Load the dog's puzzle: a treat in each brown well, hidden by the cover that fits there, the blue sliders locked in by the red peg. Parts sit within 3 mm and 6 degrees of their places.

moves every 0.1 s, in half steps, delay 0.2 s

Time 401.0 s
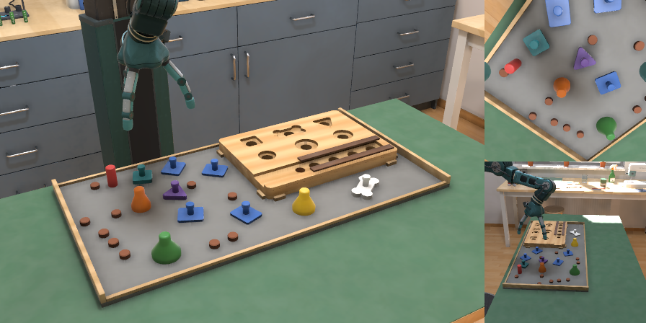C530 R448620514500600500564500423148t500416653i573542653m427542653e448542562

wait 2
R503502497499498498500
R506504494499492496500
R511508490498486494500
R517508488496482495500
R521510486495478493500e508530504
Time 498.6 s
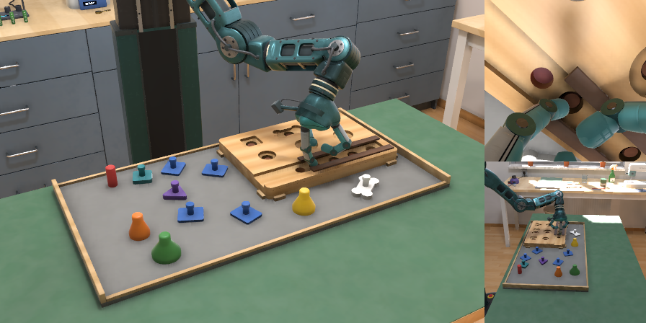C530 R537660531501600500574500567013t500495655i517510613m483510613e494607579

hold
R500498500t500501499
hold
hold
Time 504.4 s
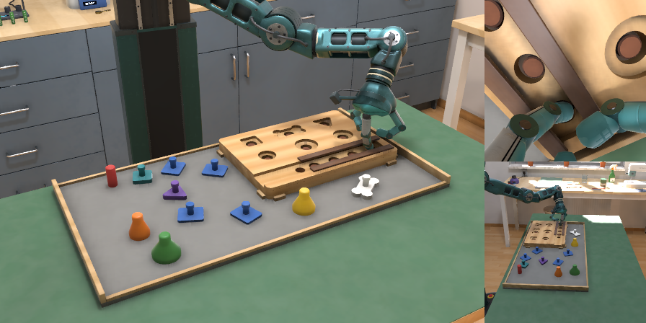C530 R572663552500600500557500582011t500498654i517510613m483510613e519603586

R500462500t500502499
R498470501t500502499
hold
R500494500
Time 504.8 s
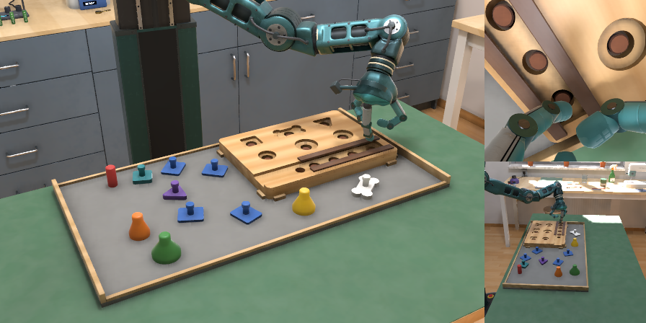C530 R572656552500600500557500582010t500499653i517510613m483510613e519603586

hold
hold
hold
Rt500488504i503502511m497502511
Rt500462508i518510531m483510531
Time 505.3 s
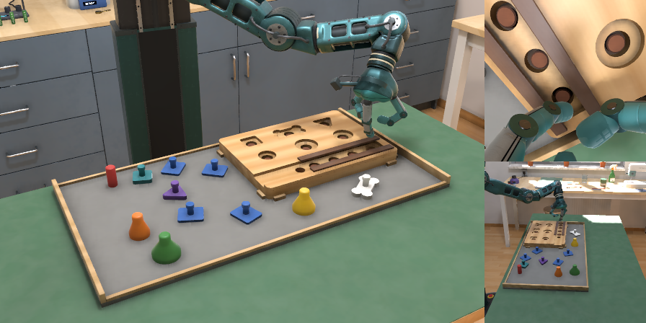C530 R572655552500600500557500582010t500500653i517510613m483510613e519603586

Rt500439505i541524538m459523539
Rt500436497i549528526m451528527
Ri535520509m465520509
Rt500475493i519511499m481511499
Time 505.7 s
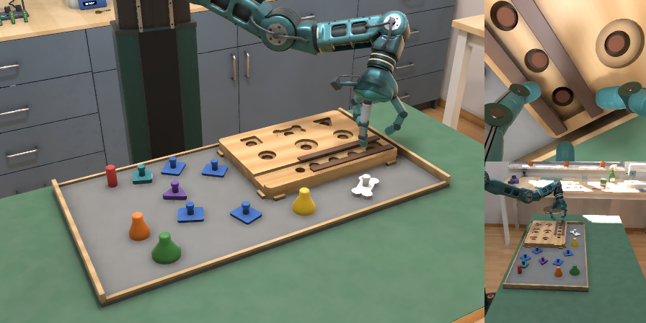C530 R572655552500600500557500582123t500432658i561535654m439535654e519603586

hold
Rt500494497
Rt500498499i502501500
hold
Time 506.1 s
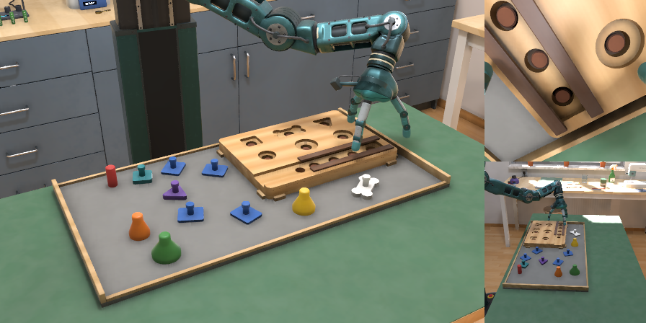C530 R572655552500600500557500582148t500416653i572542652m427542653e520603586

R499500498t500506500i497498500m502499500
R497500491500494500500t500513500i491495500m507496500
R495500481500486500500t500512500i490494500m510494500
R493502469500474500500t500509500i490494500m510494500
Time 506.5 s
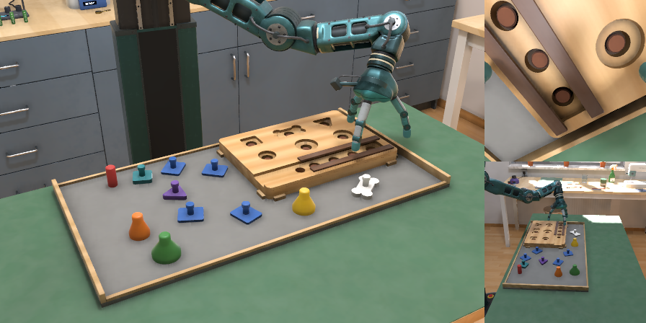C530 R572655551500600500556500583142t500422653i569540653m430540653e519603586

R490502461500466500500t500505500i490494500m509495500
R488502455499462498500t500505500i490494500m509495500
R487500452499462498500t500505500i490494500m509495500
R489500451498460501500t500506500i490494500m509495500
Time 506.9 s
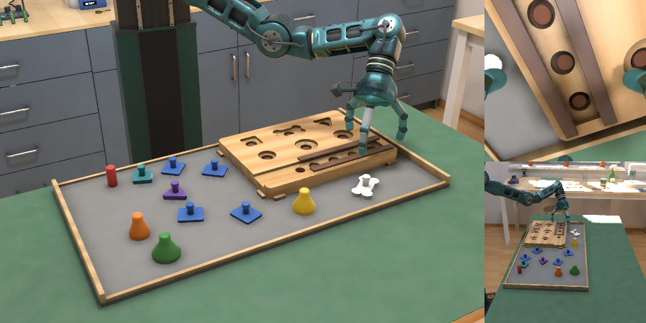C530 R570656544500600500537500593116t500432653i556532653m442533653e516607583

R489500451498460501500t500507500i490494500m510494500
R489502453500460500500t500508500i490494500m510494500
R488502453499462498500t500508500i490494500m510494500
R488500453499462498500t500508500i490494500m510494500
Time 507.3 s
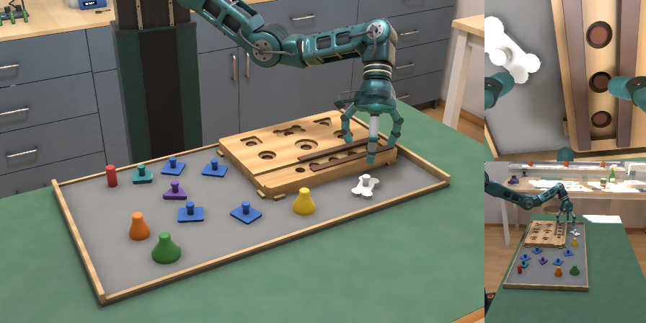C530 R568656534500600500509500600092t500441653i544525653m454526653e511611579

R489500453500460500500t500508500i490494500m510494500
R489502453500460500500t500509500i489494500m511494500
R489504453500462500500t500512500i489494500m511494500
R488508455499462498500t500512500i489494500m511494500
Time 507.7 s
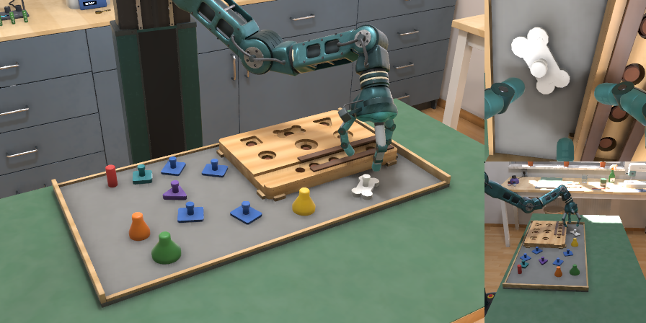C530 R565656524500600500480500598067t500451653i532518653m466520653e507613574

R490508461499466498500t500513500i495497500m510494500
R492512473499474498500t500513500i495497500m505497500
R497512486500482500500t500513500m504498500
R499510496500490500500t500503499i494497498m505497498
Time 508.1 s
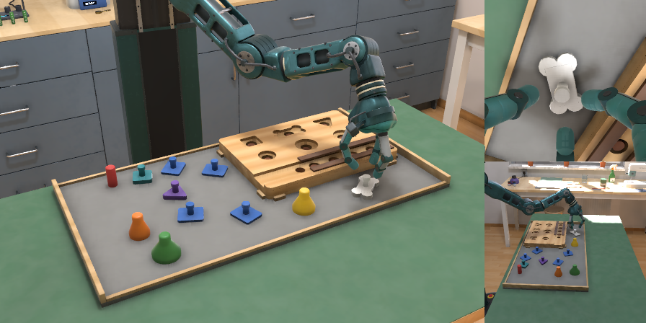C530 R564658516500600500458500591040t500467653i523513653m478513653e503614569

Rt500505497i491495496m510494496
Rt500502499i499499499m501499499
Rt500506499i497498499m503498499
Rt500508498i494496497m506496497
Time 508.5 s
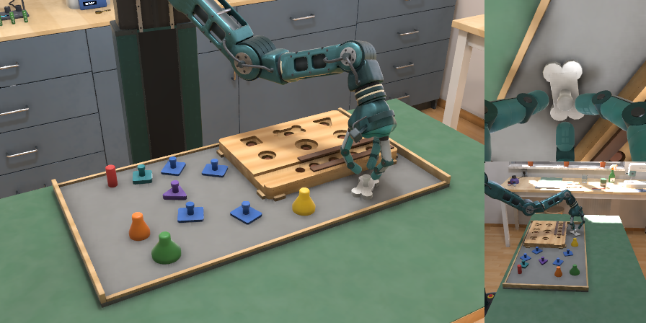C530 R563659516500600500454500589024t500475651i516509650m484509650e503615569

Rt500510497i490494495m510494495
Rt500497502i505503502m495503502
Rt500494503i509505504
Rt500494503
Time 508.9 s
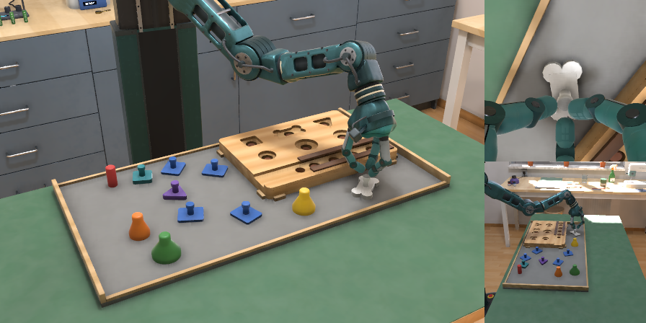C530 R563659516500600500454500589011t500483650i510506648m489506648e503615569

Ri505503502
Ri502501501m498501501
hold
hold
R500510500
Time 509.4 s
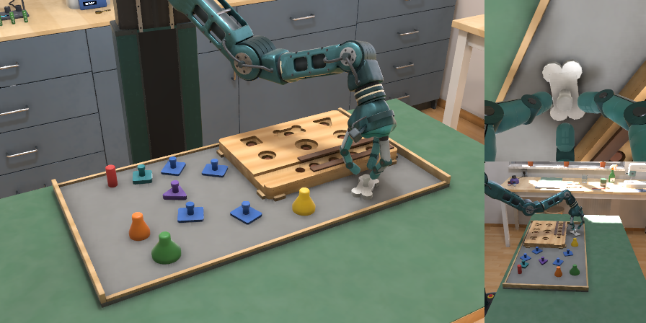C530 R563659516500600500454500589030t500477653i520512652m480511652e503615569

R500522500
R500528500
R500522500
R500514500
hold
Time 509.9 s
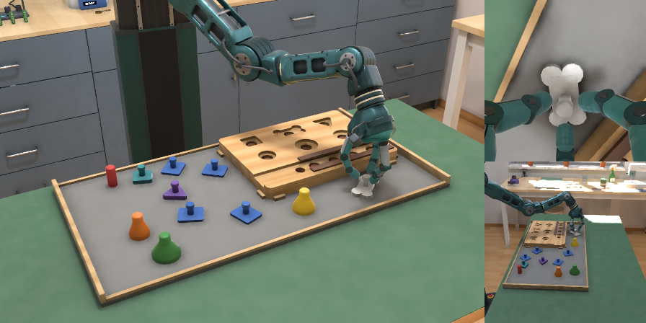C530 R563663516500600500454500589030t500477653i520512652m480511652e502615569

hold
hold
Rt500506500i496498500m504497500
hold
Rt500506500i496497500m505497500
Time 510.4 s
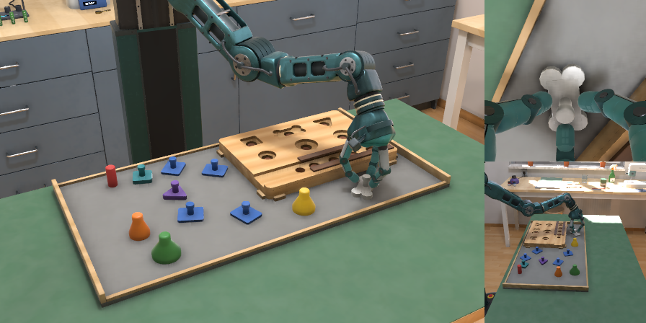C530 R563664516500600500454500589030t500477653i520512652m480511653e502616569

Rt500505500i495497500m505497500
hold
Rt500505498i494497497m506497497
Rt500508496i490494494m510494494
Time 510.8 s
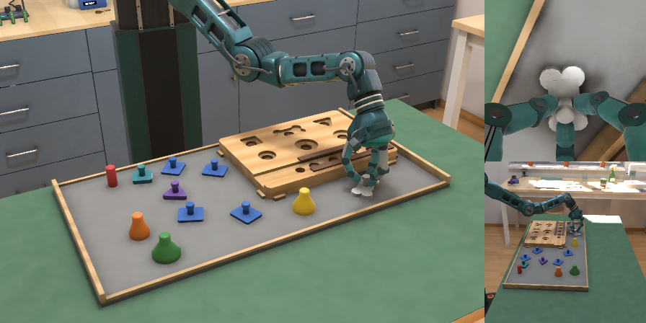C530 R563664516500600500454500589016t500484653i515508653m486508653e502616569

Rt500509495i490494494m511494493
Rt500508496i491495495m510494495
Ri490494495m510494495
Rt500509496i489494494m512493494
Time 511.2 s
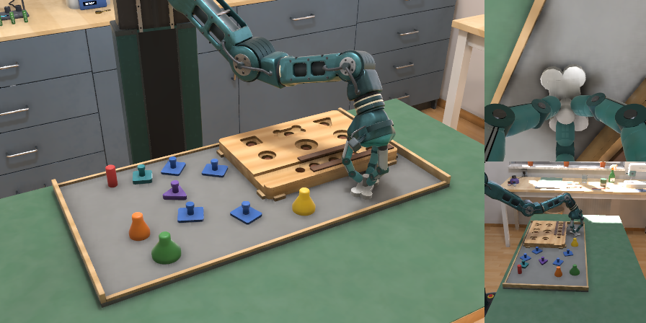C530 R563664516500600500454500589013t500486652i513508652m487507652e502616569

Rm512493493
hold
R500496500
R500486500e500486500
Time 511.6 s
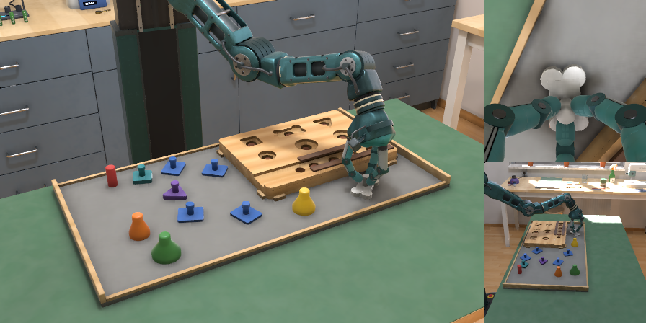C530 R563664516500600500454500589013t500486652i513508652m487507652e502616569

R500470500e500468500
R500456500e500456500
R498446501e502454499
R498444501m511494494e502454499
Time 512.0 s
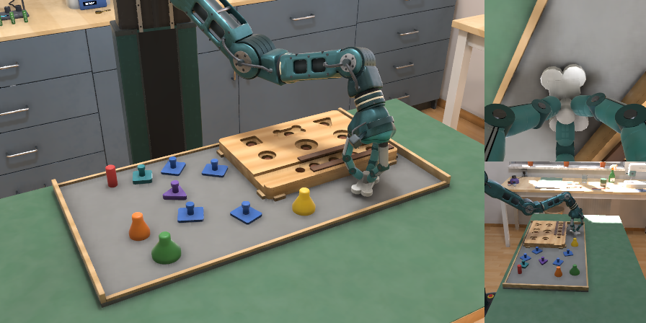C530 R564660515500600500454500589013t500486652i513508652m487507652e502610569

R500448500e502454499
R500456500e502454499
R500456500e502454499
R500454500e500454500
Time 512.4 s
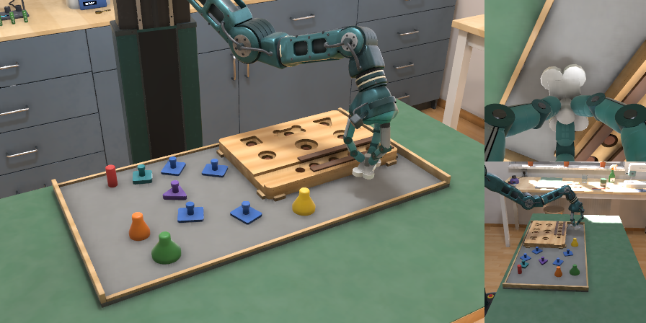C530 R563649516500600500454500589013t500486652i513508652m487507652e502601569

R500456500e500454500
R500456500e500454500
R500458500e500456500
R500466500e500458500
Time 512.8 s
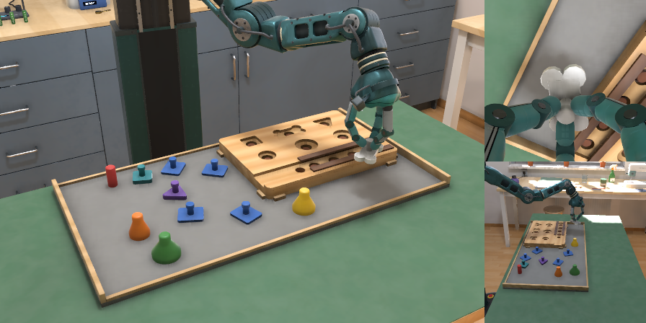C530 R563640516500600500454500589013t500486652i513508652m487507652e502591569

R500480500e498470501
hold
hold
hold
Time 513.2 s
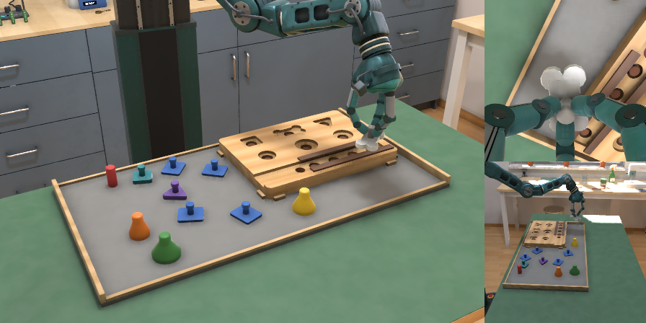C530 R563634516500600500454500589013t500486652i513508652m487507652e502585570

hold
hold
R488502515500504500500
R477508532500510500500
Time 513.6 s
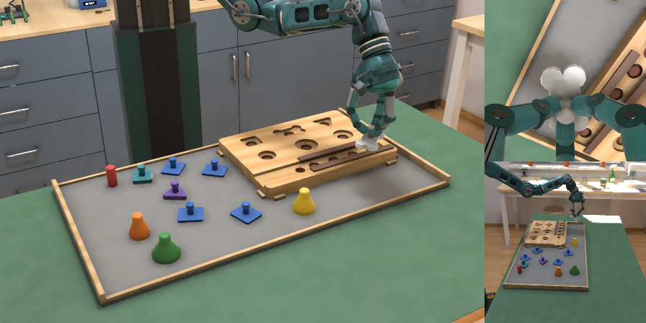C530 R563634516500600500454500589013t500486652i513508652m487507652e502585570

R464518553500516500500
R454520567500522500500
R444526582501526502500t500510495i488493493m512493493
R441526585501526502500
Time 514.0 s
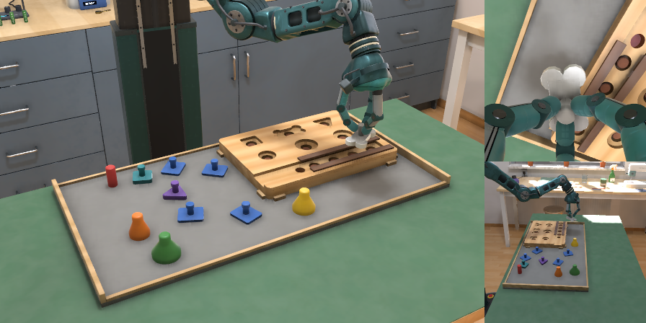C530 R557637525501600500464501593013t500486652i513508652m487507652e496595577

R440528587501526502500
R441526585500528500500m513492493
R442528587501528502500
R442528587503528501500
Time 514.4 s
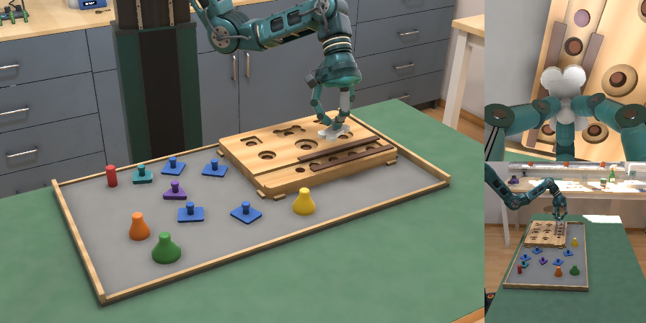C530 R545643543501600499482501598013t500486652i513507652m487507652e486606589

R440528587503528501500
R441528585501528502500
R446528581501526502500
R451528571501522502500
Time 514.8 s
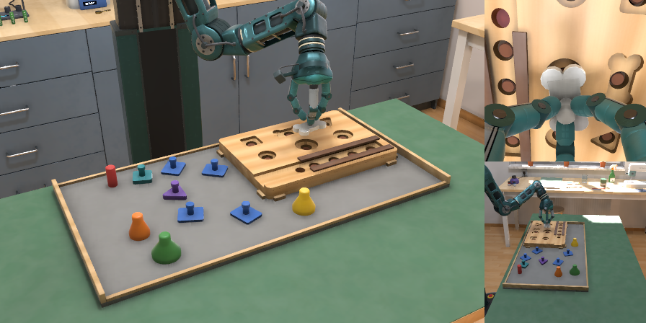C530 R533648561501600499502501600013t500486652i513507652m487507652e474613599

R465528551503516501500
R479526531503512501500
R492516513
hold
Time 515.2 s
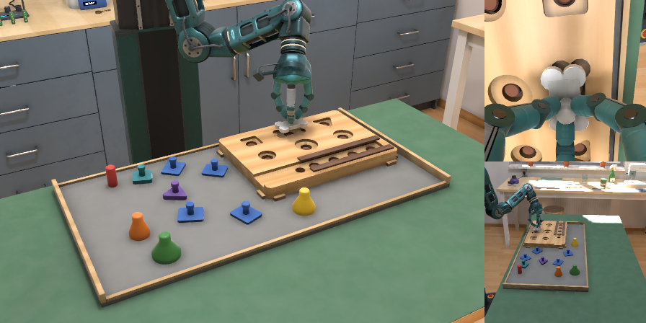C530 R525654572501600500516500599013t500486652i513507652m487507652e466616604

hold
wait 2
R499502498
R501506497
R502508499
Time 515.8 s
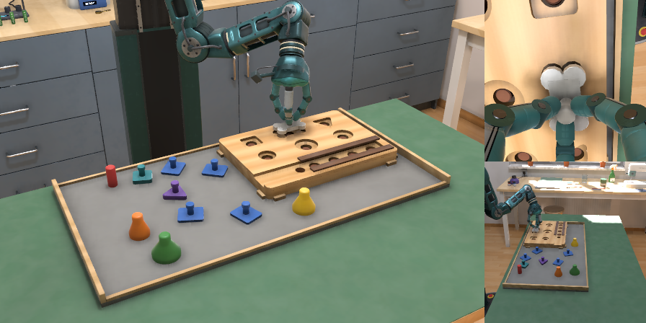C530 R525655572500600500516500599013t500486652i513507652m487507652e466616604

R500510500
R500510500
R500512500
R500510500
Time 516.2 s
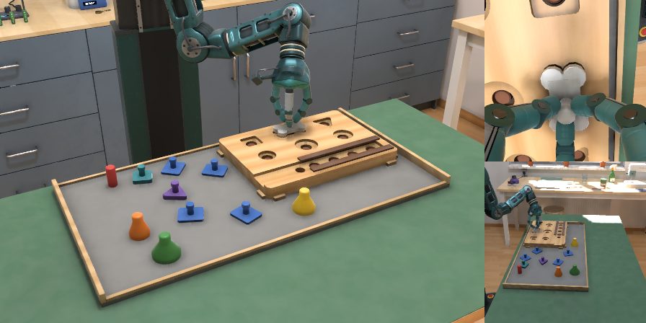C530 R525656572500600500516500599013t500486652i513507652m487507652e466616604

R500510500
R500506500
hold
hold
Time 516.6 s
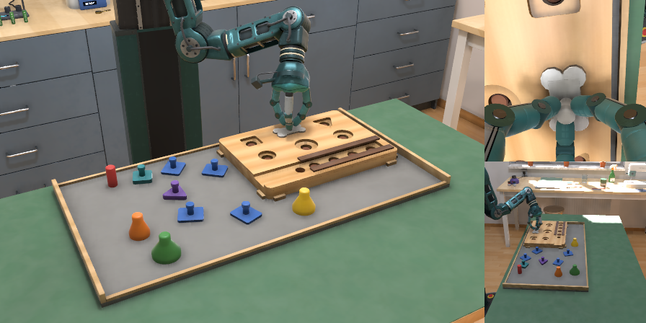C530 R525659572500600500516500599013t500486652i513508652m487507652e465616604

Rt500505497i494496497m506496496
Rt500501500i499500500m501500500
Rt500499500i501500500m499500500
Rt500498500i501501500m499501500
Rt500498500i502501500m498501500
Rt500497500i502501500m498501500
Rt500494500i506503500m495503500
Rt500494500i504502500
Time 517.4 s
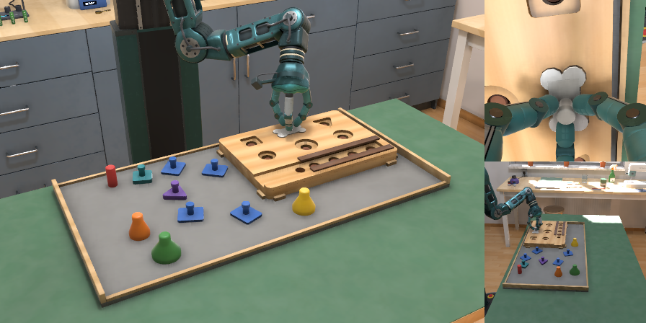C530 R525659572500600500516500599019t500483652i516509652m485509652e465616604

Ri503502500
hold
R500490500
R500470500500502500500
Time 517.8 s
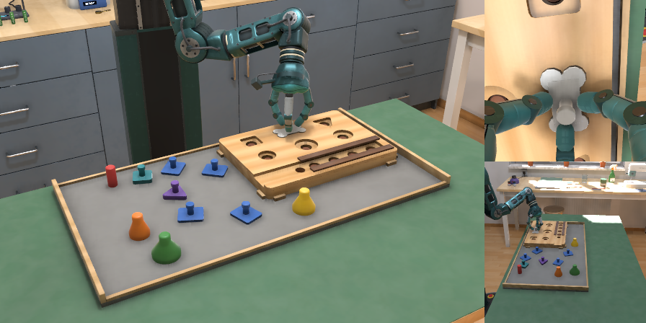C530 R525659572500600500516500599029t500477652i519511652m480511652e465616604

R483460487500508500500
R453468464500520500500
R427484444500528500500
R414498433500532500500
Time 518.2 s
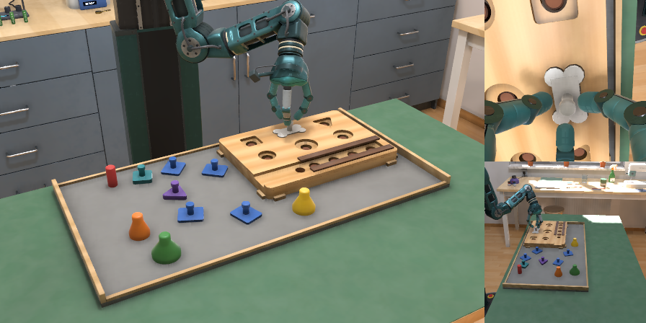C530 R519652568500600500525500597029t500477652i520511652m480511652e465616604

R411508430500534500500
R409514431499534503500
R409514431499534503500
R412514432499534503500
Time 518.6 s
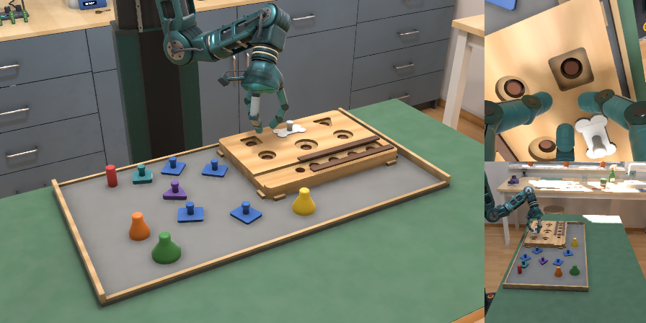C530 R503653555501600500544499590029t500477652i520511652m480511652e457617603

R414514433498532501500
R419516435498530501500
R434518447498526501500
R456522465499520503500
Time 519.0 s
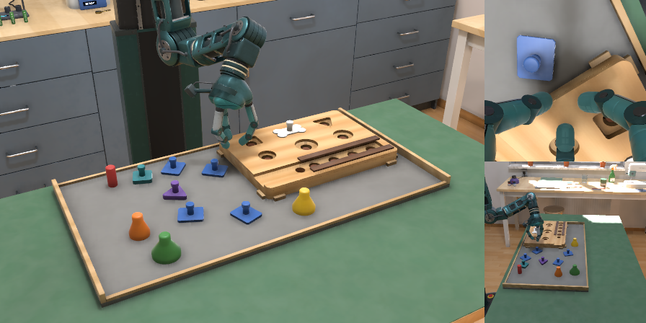C530 R483657540501600500566499575029t500477652i520511652m480511652e453618602

R478518480499512503500
hold
R499502498
hold
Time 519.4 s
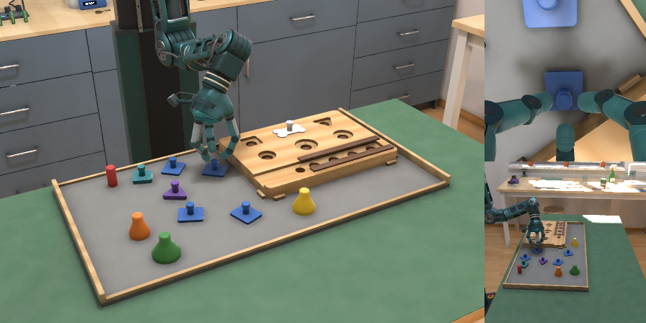C530 R479660537500600500571500570029t500477652i520511652m480511652e453618600

hold
R500512500
R500524500
R500528500
R500522500
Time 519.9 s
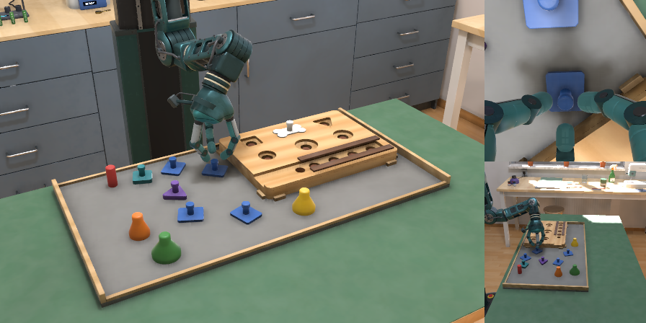C530 R479661537500600500571500570029t500477652i520511652m480511652e453618601

R500514500
hold
hold
hold
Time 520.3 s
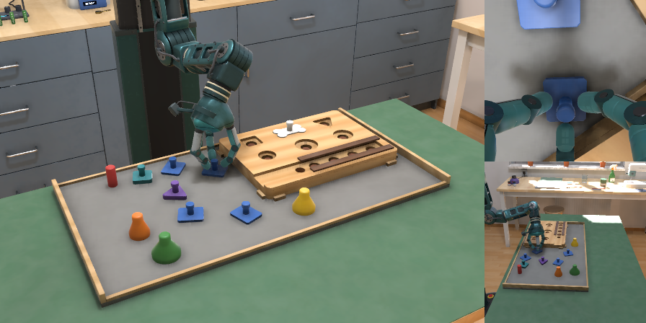C530 R479665537500600500571500570029t500477652i520511652m480511652e453618601

Rt500505500i496498500m504498500
hold
Rt500505500m504498500
Rt500505500i496498500m504498500
Rt500504500i496498500m504498500
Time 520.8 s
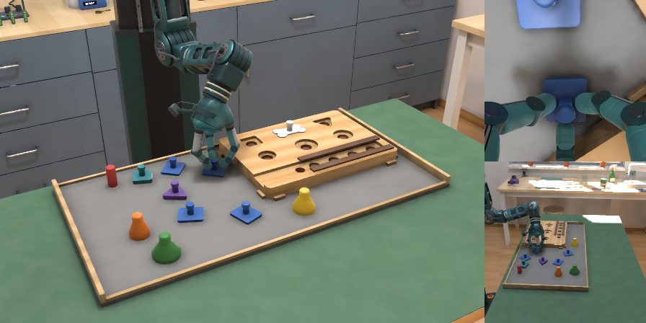C530 R479665537500600500571500570021t500482652i516510652m484510652e453618601

Rt500503500i496498500m504498500
Rt500504498i495497497m506497497
Rt500510495i488493493m513493493
R500492500500496500500t500513493i484491490m517490489
